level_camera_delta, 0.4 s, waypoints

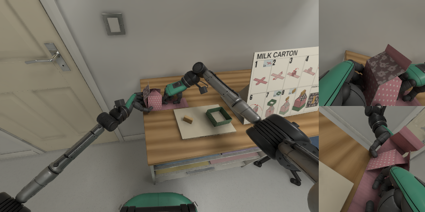R 59 451 420, -11 99 0, -98 -10 -14, 14, tips 17 26 106, 17 68 108, 6 44 74, -10 40 66, -21 39 60. L -43 418 404, 87 41 28, 23 16 -96, 39, tips 15 -11 116, 15 -87 125, 7 -44 69, -10 -41 61, -22 -40 55. Base. Head -2 41. Camera 450, 0 74 67, 100 0 0

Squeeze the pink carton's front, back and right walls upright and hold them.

R501505500499500500504t499496503i499500500m499500500r500500499l500500499 L498501496500514500504t500502504i500497500m500500499r500500500l501500499 B500500500 E499500
